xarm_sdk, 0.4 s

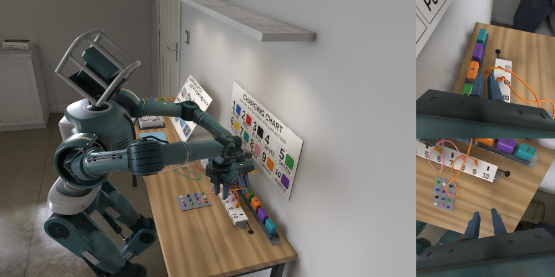R 501 -148 180, 6 9 -99, 79 -61 -1, 26. L 613 -5 92, 32 -63 -71, -93 -37 -9, 11. Base. Camera 440 -1056 910, 0 87 -49, 100 4 6
right.set_servo_cartesian([500.9, -148.4, 180.3, -179.5, -6.1, 52.1])
right.set_gripper_position(199)
left.set_servo_cartesian([612.8, -4.7, 91.6, -172.6, -44.4, -73.7])
left.set_gripper_position(86)
base.move(0.0, 0.0, 0.0)

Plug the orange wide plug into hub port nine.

right.set_servo_cartesian([501.0, -148.4, 180.2, -179.5, -6.1, 52.1])
left.set_servo_cartesian([649.3, -7.5, 89.6, -172.7, -44.4, -73.6])
left.set_gripper_position(0)
base.move(0.1, -0.2, 0.0)
